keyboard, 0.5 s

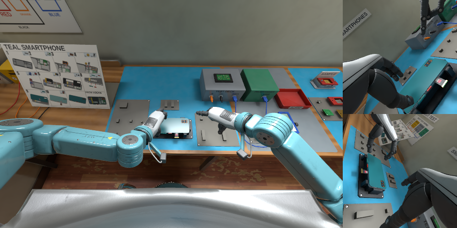R 152 472 255, -10 95 28, -73 -26 63, 71, tips 15 -12 123, 16 105 124, 6 44 74. L -42 499 259, 12 94 33, -29 35 -89, 51, tips 15 -14 125, 21 -80 125, 4 -80 126. Base. Head 0 58. Camera 587, 0 85 53, 100 0 0

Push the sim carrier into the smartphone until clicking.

R> d68 f2 w17 i5 e18 j3 x1 L> d50 f17 s18 k2 q14 l9 x1
